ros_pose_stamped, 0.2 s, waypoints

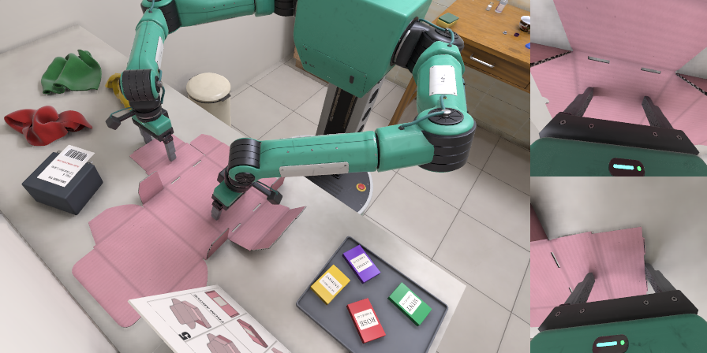R 667 -223 16, 1 6 -100, 0 -100 -6, 94. L 673 49 17, 1 -24 -97, 100 2 0, 92. Base. Camera 1008 376 737, -51 -34 -79, -63 78 6
right_pose: {position: {x: 0.6674, y: -0.2229, z: 0.0156}, orientation: {x: -1.000, y: 0.002, z: -0.003, w: 0.031}}
right_gripper: {position: 0.0936}
left_pose: {position: {x: 0.6725, y: 0.0489, z: 0.0167}, orientation: {x: 0.695, y: 0.709, z: -0.084, w: 0.086}}
left_gripper: {position: 0.0920}
base: {forward: 0.0000, left: 0.0000, turn_left: 0.000}

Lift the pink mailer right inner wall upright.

right_pose: {position: {x: 0.6674, y: -0.2163, z: 0.0214}, orientation: {x: -0.999, y: 0.000, z: -0.003, w: 0.037}}
right_gripper: {position: 0.0920}
left_pose: {position: {x: 0.6721, y: 0.0476, z: 0.0048}, orientation: {x: 0.696, y: 0.708, z: -0.085, w: 0.086}}
base: {forward: 0.0000, left: -0.0001, turn_left: 0.000}
